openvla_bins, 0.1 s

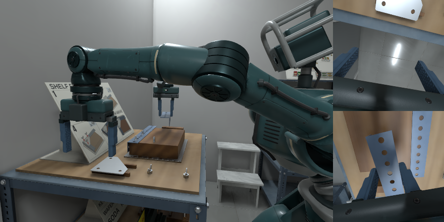R -3 12 875, -2 99 14, -100 -3 5, 40. L -188 92 473, -2 99 15, 98 5 -19, 110. Base. Camera 1133, 2 -99 -15

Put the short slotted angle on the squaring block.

123 129 118 128 165 133 66 128 128 128 128 128 128 255 128 128 128
